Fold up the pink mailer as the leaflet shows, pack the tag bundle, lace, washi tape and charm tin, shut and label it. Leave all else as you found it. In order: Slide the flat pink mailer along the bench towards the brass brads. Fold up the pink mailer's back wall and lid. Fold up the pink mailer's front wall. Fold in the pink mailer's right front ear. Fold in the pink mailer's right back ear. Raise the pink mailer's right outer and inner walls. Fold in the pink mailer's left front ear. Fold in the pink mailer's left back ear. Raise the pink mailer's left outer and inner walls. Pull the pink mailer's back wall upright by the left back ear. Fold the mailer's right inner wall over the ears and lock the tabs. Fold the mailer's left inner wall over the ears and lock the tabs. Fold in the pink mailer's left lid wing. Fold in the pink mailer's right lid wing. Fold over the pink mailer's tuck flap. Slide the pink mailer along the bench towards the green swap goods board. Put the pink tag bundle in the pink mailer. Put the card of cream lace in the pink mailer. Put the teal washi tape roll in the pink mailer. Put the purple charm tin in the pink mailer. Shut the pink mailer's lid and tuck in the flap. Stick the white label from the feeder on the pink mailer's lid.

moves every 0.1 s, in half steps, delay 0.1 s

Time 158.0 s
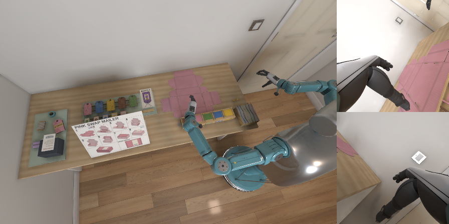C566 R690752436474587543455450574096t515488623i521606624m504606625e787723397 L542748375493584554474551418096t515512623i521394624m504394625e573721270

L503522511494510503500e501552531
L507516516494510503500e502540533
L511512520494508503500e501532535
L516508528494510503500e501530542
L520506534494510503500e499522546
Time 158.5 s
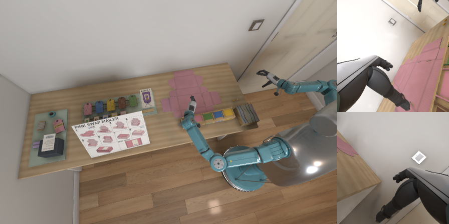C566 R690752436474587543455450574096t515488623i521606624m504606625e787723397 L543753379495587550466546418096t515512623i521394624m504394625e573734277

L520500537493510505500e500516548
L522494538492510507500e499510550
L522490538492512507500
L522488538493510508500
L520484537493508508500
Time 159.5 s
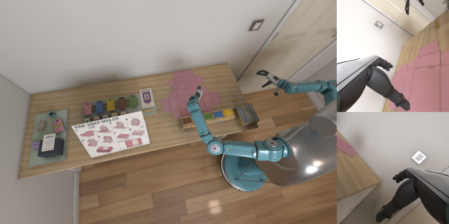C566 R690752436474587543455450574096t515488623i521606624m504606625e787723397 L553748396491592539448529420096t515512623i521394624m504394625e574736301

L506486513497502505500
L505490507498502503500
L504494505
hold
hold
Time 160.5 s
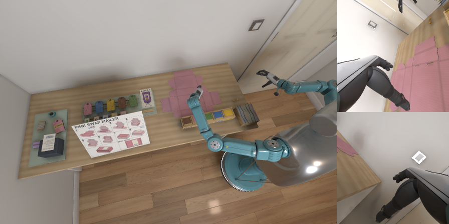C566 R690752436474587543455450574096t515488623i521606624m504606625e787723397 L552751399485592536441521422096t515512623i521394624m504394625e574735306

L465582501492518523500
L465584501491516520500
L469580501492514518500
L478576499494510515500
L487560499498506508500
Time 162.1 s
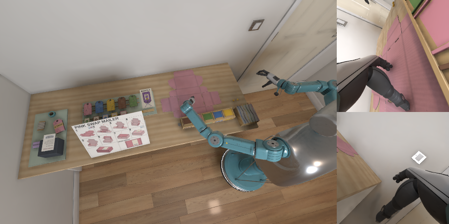C566 R690752435474587543455450574096t515488623i521606624m504606625e787723397 L543783398472590533427502432096t514512623i520394624m504394625e579742313

L506522501
L522520506t503499500i502500500
L542518510497498501500i503500500
L558516515496496500500t505498501
L568516514t506496502
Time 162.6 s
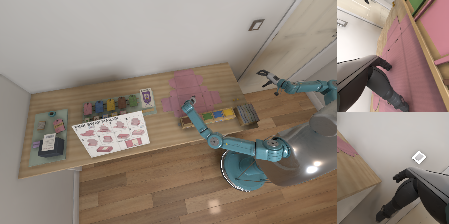C566 R690752435474587543455450574096t515488623i521606624m504606625e787723397 L546783399472590533427503431096t512515622i518394624m504394625e579744311

L574516515496498500500
L577516514497498501500t506494502i505500500
L576516516497498501500t506493503i506500501
L579516515i506501501
L583518516497500498500t506493503i507501501
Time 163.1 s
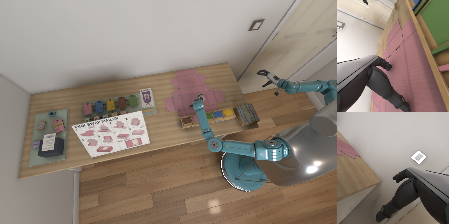C566 R690752435474587543455450574096t515488623i521606624m504606625e787723397 L564783403470590532430503429096t514515622i519394624m504394625e580749306

L587518517t506493503
L590518517496500500500t506492503
L590518517i505502501
L590518517
L590518517i505503501
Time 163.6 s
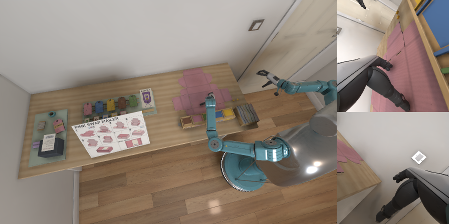C566 R690752435474587543455450574096t515488623i521606624m504606625e787723397 L585783407470590532431503428096t515513623i521393624m504394625e582752307

L592518516t506493503
L591518515i504503501
L591518515t506492503
L590518517i504504501
L591516518
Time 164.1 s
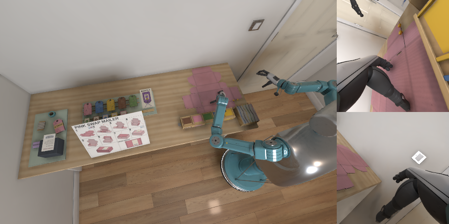C566 R690752435474587543455450574096t515488623i521606624m504606625e787723397 L606783412470590532431503428096t515513623i522393624m504394625e587757314

L590516517t505492503
L591518515i504503501
L591516515i503504501
L590516517i503506502
L583516516i503507502
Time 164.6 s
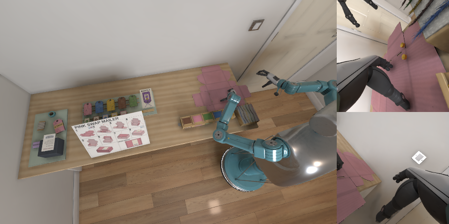C566 R690752435474587543455450574096t515488623i521606624m504606625e787723397 L629783417471590532431503428096t516512623i522395624m504394625e597761324

L569518512i503506502
L547518506t504495502i504506502
L524518502t504496501i504505501
Li504505501
Lt503497501i504505501
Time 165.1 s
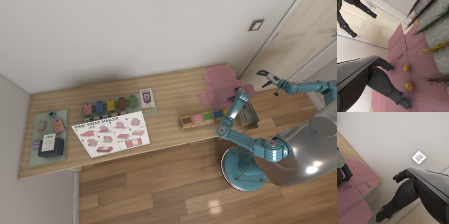C566 R690752435474587543455450574096t515488623i521606624m504606625e787723397 L643782420471590532431504428096t517510624i520402626m504394625e604763331

L504518498495502501500t502497501i504506502
Lt504498501
Lt502498501
R501502505495502501500 L502516497i505502500
R505502512489502503500 L499510497i505501500
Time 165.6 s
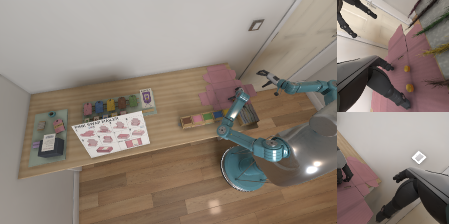C566 R690752435474587543455450574096t515488623i521606624m504606625e787723397 L643782420472590533431504428096t517511623i520404627m504394625e604763331

R508504518482504503500 L501502498t501498501i505500500
R509506521475506504500 L500492500
R509504524471508506500 L482484495t499500500
R511504525471508506500 L453478489t498502499i501499500
R511504525471508506500 L432484482t498503499i497493498
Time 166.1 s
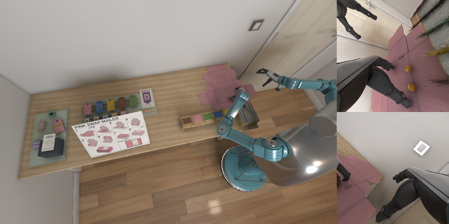C566 R691753439473592528460463584096t515488623i521606624m504606625e788722397 L642781420471591531430502428096t518509624i525404627m504394625e604762332

R509504524471508506500e500486500 L424494480i496491498
R509506524471508506500e500486500 L433508480
R511508525471506506500 L451522486
R511508525471506506500 L470528492
R511506525473508507500 L486522497i500499500
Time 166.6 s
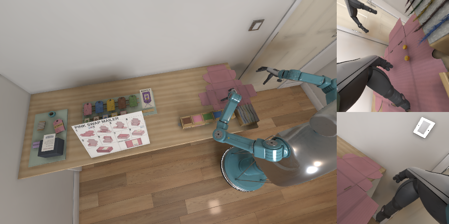C566 R694755445468595505468485593096t515488623i521606624m504606625e787719397 L625781415471591531430502429096t516512623i521395624m504394625e594760323

R511506525473508507500 L498516499
R513506526471508506500 L500514500
R513508526471508506500 L500514500
R511510525471508506500
R511510525471508506500 L505514503
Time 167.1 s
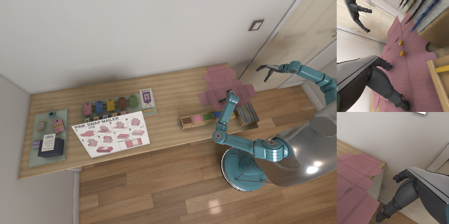C566 R697756450462591483475508596096t515488623i521606624m504606625e785719398 L624783414471590532430503429096t514513623i520395624m504394625e594761321

R509510524471508506500 L516512504i502500500
R506512526472506505500 L530512508t502498501
R505516528472506505500 L542512510i503498500
R489526528475506507500 L550512510i504497499
R471542527481506505500 L552512509t503496501
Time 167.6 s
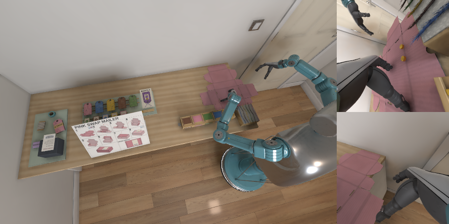C566 R699758456455581462479532593096t515488623i521606624m504606625e777721400 L628783416471590532430503428096t514514622i519396625m504394625e597762323

R459550523487504502500 L551512511t503496502i505499500
R458542517 L550512510t504495502
R471528511 L546512508
R488514505 L540512507t505495502i504501500
L528514504
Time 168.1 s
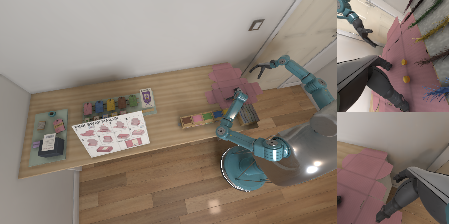C566 R690768461452576455481541589096t515488623i521606624m504606625e762725402 L640783419471590532430503428096t513514622i521393624m504394625e603763329

L515516502t505495502i504501501
R499500502 L504518500497502501500
Lt506494502i505502501
Li505502501
hold
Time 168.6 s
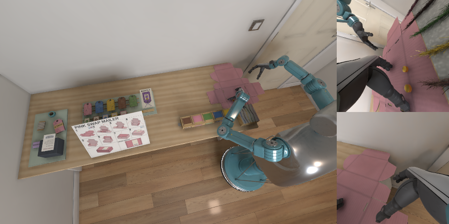C566 R690768461452576456481540590096t515488623i521606624m504606625e761725402 L643783419471590532430503429096t514514622i521393624m504394625e605764331

Lt506493503
Lt506492503i504503501
hold
R501502503 Lt506492503
R500502504
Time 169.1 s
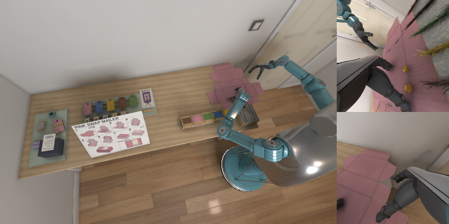C566 R690768461452576456481540590096t515488623i521606624m504606625e762725402 L643783420471590532430503429096t515514622i521393624m504394625e605764331

Lt506491503
Li504504501
Li504505501
Li504506502
R499506502 Lt506491503i504509503
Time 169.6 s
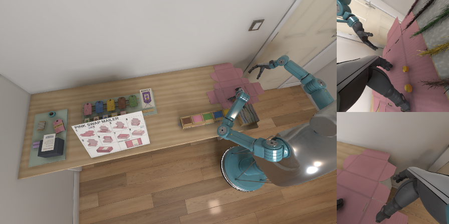C566 R690768461452576456481540590096t515488623i521606624m504606625e761725402 L643783420471590532430503429096t515513623i521393623m504394625e605764331

R496516500 L504522498t506490503i504510503
R489528498500498500500 L504524498i504511503
R487532499 Lt507490503i504512503
R485536498498498503500 L502526497t507489504i504514504
R481550496497504514500 L502528497i503515504
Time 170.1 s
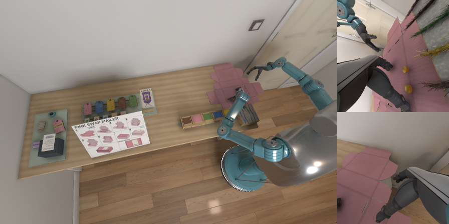C566 R688773460452576455480540589096t515488623i521606624m504606625e759727401 L644783420471590533430504429096t514514622i521394624m504394625e605764331

R476560493493510524500e511544493 Lt508488504i503516504
R469554489492514530500e518546489 Lt508488504
R464536486493516533500 Lt508487504i504515503
R462520478494516531500 Lt509487504
R462510474495512525500 Lt509486504
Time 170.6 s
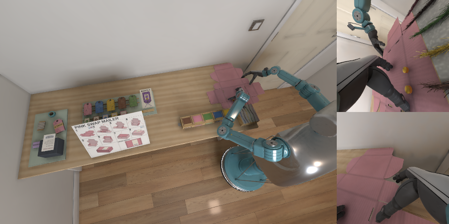C566 R679784457432560457480541589096t515488623i521606624m504606625e761737399 L644783420472590533430504429096t514514622i520396624m504394625e605764331

R468494475501508519500
R475478479505504515500 Li504515504
R486466480512502511500 Lt509485504
R491460479518500508500 Lt509485504i505515504
R494458474521498507500i503497501 Lt509485504i505514503
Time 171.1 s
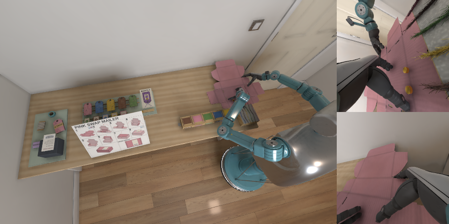C566 R674780452422551465480533592096t515488623i519609623m504606625e769742397 L644783420471590533430504429096t515514622i520397625m504394625e605764331

R496460467521498507500i503495502 Lt509484504
R496464459524498507500i504494503
R499468453525496505500i504493503 Lt509484504
R501478445525496505500i505492503
R499488442524496507500i505492503 Lt509484504
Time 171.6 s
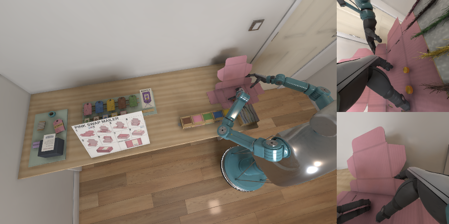C566 R676771443419553476480514597096t515488623i519608623m504606625e781740395 L644783420471590533430504429096t515513623i521397625m504394625e605764331

R498498443522496506500
R498504448520494502500i504495502 Lt509484504
R497508450518494501500e519526479
R496510454518494501500 Lt509484504
R496512459i505496502
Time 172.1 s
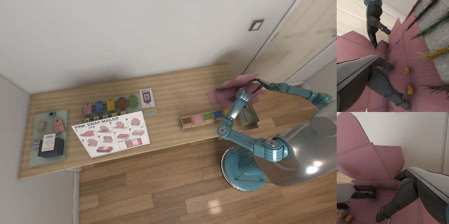C566 R678772431417554485480497598096t515488623i520606624m504608625e790748388 L644783420472590533430504429096t515511624i522400626m504394625e605764331

R496510467
R493504480503496499500m500496501 Lt509488503
R489498496
R484490521502496497500m499494501 Lt508489503
R481484542501496494500m499493501 Lt508490502i502509502
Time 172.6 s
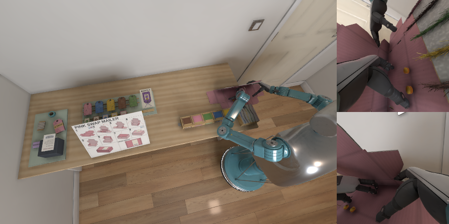C566 R679774427417554486480494598096t515488623i521605625m505609625e792752385 L644782420472590534429505430096t516509624i522401626m504394625e605764331

R479490561499496490500m499495501 Lt508491502
R481500570498496487500m500499500
R496512567497496482500i503500500m500502500e469442538 Lt510492502i502508501
R511518557498498480500i502502500 Lt510493502
R515514538i501503499m500502500 Lt509493502i502507501
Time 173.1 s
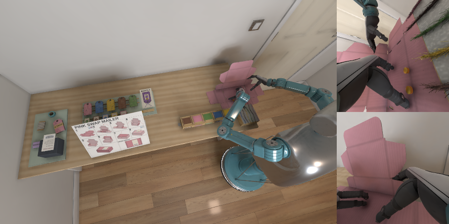C566 R677774442423561483478499598096t515488623i525601626m504605626e785742393 L644782420472590533430504429096t515509624i521402626m504394625e605764331

R507508516500500493500i498504499 Lt508494502i502509502
R501504505499500497500i498503499 L497532498i502510502
Ri497502499 Lt508495501i502509502
Ri497500500 Lt508496501i502508501
R508502507t500506501m500494500
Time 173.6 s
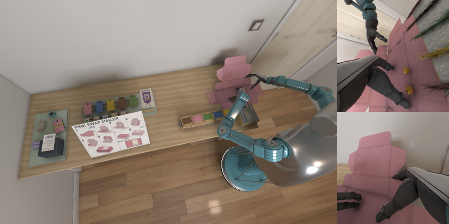C566 R679775445425564483478500597096t515488623i523605625m504606626e784738395 L644782420472590533429504429096t515510624i521402626m504394625e605764331

R519502511t500511501i499500500m500489500 Lt508496501
R535498515t500512501m500489500 Li502509502
R546496520t500513500m500489500 Lt508497501i502510502
R548494509t500512500m500488500 L497528498
R542492487t500513500m500488500 L497520498i502509502
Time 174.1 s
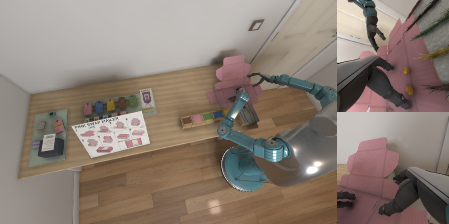C566 R687774448425564483478500598081t515503624i521605625m504592626e788736394 L644782420472590534429504430096t515511623i521403626m504394625e605764331

R534488469t500513500m500488500 L498508499t508497501
R530484460t500507500i500495502m500499500e544486479 L500494500t508498501i502508502
R527482453t501516498i500486503m500497499 L499484506496504502500i502506501
R526482450503500499500t502526494i499477503m500494498 L496476516501516503500t501500500i501502500
R518490453506502497500t500501500i500499499m500495500 L493480524502526501500t494503499i499489498
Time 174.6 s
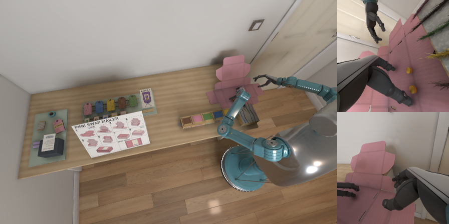C566 R695770439425564484478499598052t516521624i521596627m504582625e800733389 L644780421472591532427502431092t523509624i523410628m504394625e605762333

R504498456510506494500i500501498m500496501 L490492526502532501500t493503499i498486497
R491502463513510494500i500500498m500498501 L489500528502534501500t494503499i498488497
R485504470515510495500i500492499 L490502529503534502500i499494498
R482508478516510493500i500490500 L491510527503530502500
R480510482516510493500i500489500 L492524523502524501500
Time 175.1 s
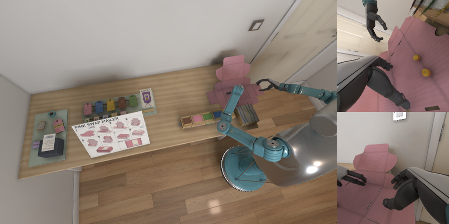C566 R695770429428569496485489598047t515519624i521587625m504576625e804738384 L642778428481589541411502455096t516512623i521396625m504394625e603756337

R478510483516510493500t500505499i500497500m500498499 L494528515500516500500
R479510484516510493500t501517496i500492499m500494498 L499524506
R479510484516510493500t500499500i500496500m500501500 L500518500502502501500
R478510483517510494500t500501500i500495499m500499500 L500516500
R477512484516508493500t499490502i500499500m500503501e467528504 L498516508i501497499
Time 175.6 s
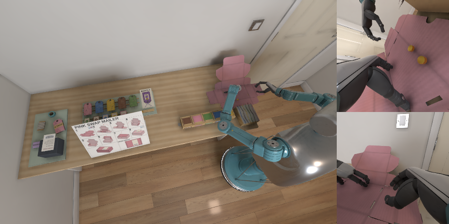C566 R690772426433573513493476597033t516526623i521576625m504573625e797746385 L641783431486589544407503464096t515513623i520397625m504394625e604756338

R478512485516510493500e467526506 L498516520
R478512485516510493500 L497516533i502496499
R477514484516510493500 L495516545
R477512487516510493500 L493514552t501498501i502498499
R477512487516510493500 L494514554
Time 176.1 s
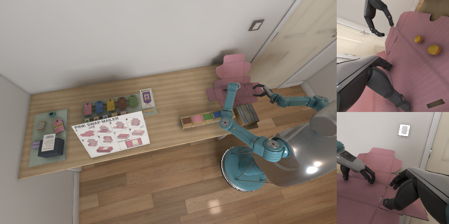C566 R685774422439574530499462593041t515519624i521575625m504575625e788754386 L641783438486589544407503464096t514514622i521392623m504394625e608754342

R479510488515508495500 L495514553
R483510490512508495500 L495514553t502497501i501502501
R490508494 L494514547
R494504499503502499500 L496514539i501503501
L496516523t502496501i501504501
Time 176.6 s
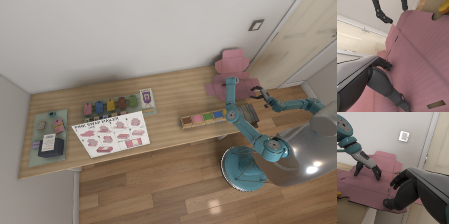C566 R681776419445573541504453588041t515519624i521575625m504575625e779760385 L640783451486589544407503464096t515513622i522391623m504394625e617746353

L498520503i501504502
L497522494t504495502i501505502
L497522494t503494502i501505502
Li502506502
Lt505494502
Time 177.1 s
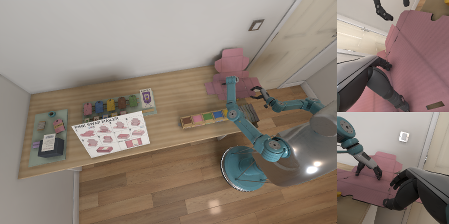C566 R681776419445572541504453588041t515519624i521575625m504575625e779761385 L640783452485588544407503464096t513514622i520392623m504394625e619744354

Lt506494502i503507502
hold
Lt507493503i503508503
Li503510503
Li503511504
Lt508492503i503513504
R498504499502496497500 L497524498i503514504
R497510498507492492500 L497526498i503515504
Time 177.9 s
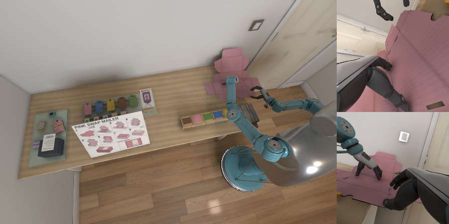C566 R681776419444572541504453588041t515519624i521575625m504575625e779761385 L640783452486588545407503464096t514513622i521393623m504394625e619744354

R493516496511486488500 L495530497t508492503
R489520496513480485500e508486507 L495532497t508491503i502516504
R487522495517478482500 L495534497i502516504
R490522494517476482500 Lt508490503
R490522494517476482500
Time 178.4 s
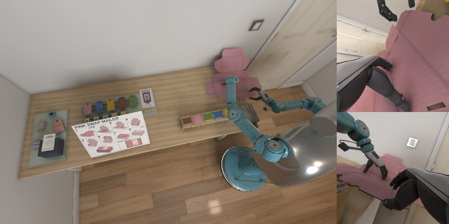C566 R679780418447574542486444582041t515519624i521575625m504575625e781758385 L641783452486588545407504465096t514514622i521394624m504394625e620744354

R487522495517476482500 L493534496t509489504i503516504
R484522504513480485500 Lt509488504
R480518523510486490500
R478512534507490492500e485486514 Lt510487504
R479508536e483488513
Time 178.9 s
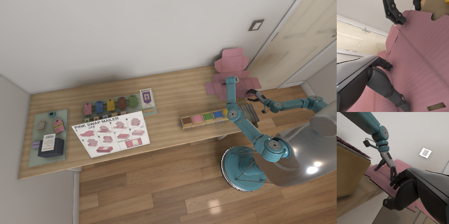C566 R675785418450575543464437569041t515519624i521575625m504575625e781756387 L641783452486588545407504465096t514514622i521394624m504394625e620744354

R485496526496502495500e482486515 Lt510487504
R491486511491508492500e481484517
R495470504489512487500e474476522 Lt510486504
R494460503488516484500e465472524
R492452509487520483500e458468524
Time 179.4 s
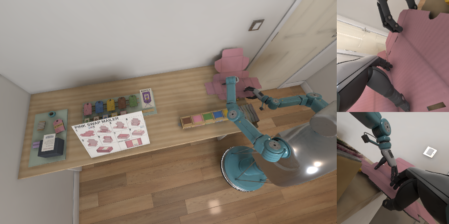C566 R673783423456580541461442572043t515517624i521575625m504575625e776752391 L641783452486588545407504465096t514514622i521394624m504394625e619744354

R492452518487520483500t501503500e454464524 L495534497495498501500t511485504
R490454529488520484500t501505500
R489456540489520487500
R487462548490518490500t502507500 Lt511484504
R487470555490518490500t502508500
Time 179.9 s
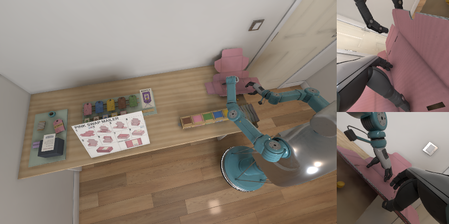C566 R672772427475589538468455583046t514514625i521575625m504575625e765744397 L641783452486588545407503464096t515514622i521394624m504394625e620744355

R488482562491518488500t502510499 Lt511484504
R487494564493516489500t503511499e458474508
R488510562493514492500t503512499e460480505 L496536495t511484504
R488522558493512492500t503512499
R490530550493510492500t502512499
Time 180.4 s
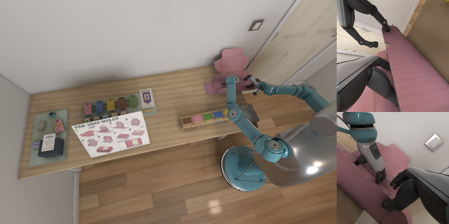C566 R669769441488593534476464590045t515515625i521575625m504575625e754738399 L641783452485588545407503464096t515513623i521394624m504394625e620744355

R492532539496508495500 Lt511483504
R496530528
R500532521498502499500
R501534519500502500500t504512498
hold
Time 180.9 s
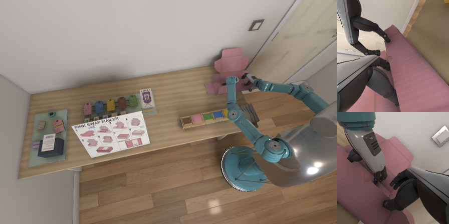C566 R668773447493595530479470593044t513516624i521575625m504575625e748738398 L640783452485588545407503464096t515511623i521396625m504394625e620744354

R503524511500502500500t506513498 Lt511486504
R505512503497502498500 Li504513503
R506502485494500499500t507512499 Lt511487503
R510490462494500499500
R517494445494500499500t504507500e523500504
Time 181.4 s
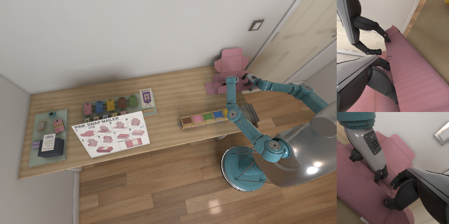C566 R668773445495597526479474594038t515522623i521575625m504575625e749738398 L641783452486588545407503464096t516511623i521397625m504394625e619744354

R527508441492500498500t502502500e531506502 Lt510487503
R527516458t500498501e526510499 Lt510488503
R515512481496502500500t499496501e514506499
R504508498t498494501
R498506503498500499500t497494501 Lt509488503
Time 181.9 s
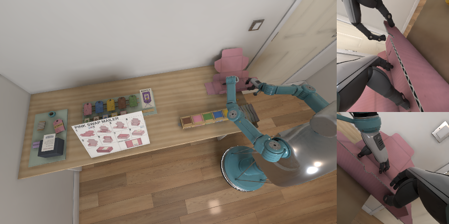C566 R674773433495598521480478595034t519526624i521575625m504575625e754739399 L641783452486588545407503464096t516511623i522397625m504394625e619744354

Rt497495500
Rt497496500 Lt509489503i502513503
hold
hold
hold
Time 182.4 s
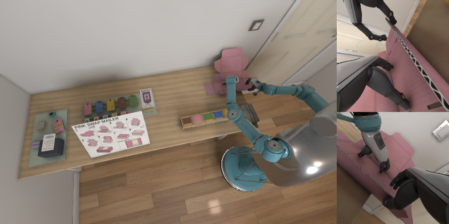C566 R674773433496598521479479596041t515519624i521575625m504575625e754739399 L641783452486588545407504464096t516511623i521398625m504394625e619744354

R527512502498504499500
R556522500496506500500 Lt509489503
R565526503494508499500 Lt509490503i502512502
R556522507494506499500
R536514525
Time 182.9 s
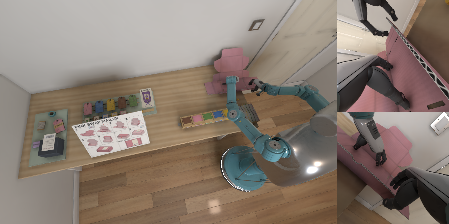C566 R683776433497598519483481597041t515519624i521575625m504575625e762741398 L641783452486588545407504464096t516511623i521398625m504394625e619744354

R518508545498502499500
R498506559e495488504 Li503513503
R482506563e478486506 Lt509490502
R461508560496500500500e453486505
R443510555489500498500 Li503512503
